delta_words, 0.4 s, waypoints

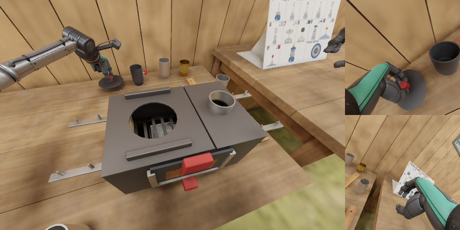R 396 118 302, -3 89 46, -5 -46 89, 26, tips 14 26 124, 24 67 126, 7 67 125, -10 40 66, -21 39 60. L -295 335 527, 2 100 0, 30 0 -95, 13, tips 15 -28 124, 25 -58 126, 6 -55 125, -10 -42 56, -22 -42 51. Base. Head -3 23. Camera 385, 2 75 66, 100 -2 0

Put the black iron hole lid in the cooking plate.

R near 1 open 1t500500500i500500500m500500500r500500500l500500499 L right 6 up 33 near 7 cw 1 close 13t502479493i497512495m500507497r500499500l501501500
